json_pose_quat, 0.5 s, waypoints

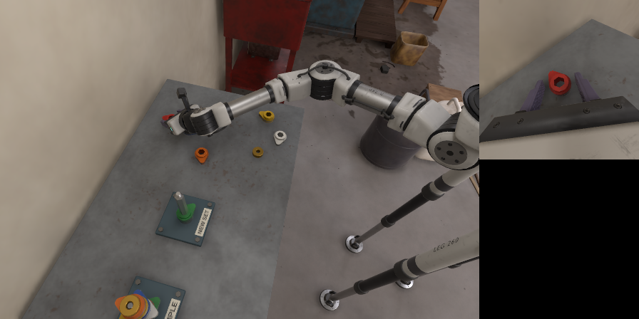R 980 199 24, 79 -13 -59, -16 -99 0, 59. Base. Camera 448 601 753, 29 -46 -84, -82 -58 4
{"arm": {"position": [0.980, 0.199, 0.024], "rotation": [0.039, 0.889, -0.073, 0.450], "gripper": 0.059}, "base": [0.000, 0.000, 0.000]}

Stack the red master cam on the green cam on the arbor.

{"arm": {"position": [0.983, 0.199, 0.018], "rotation": [0.039, 0.890, -0.073, 0.449], "gripper": 0.019}}
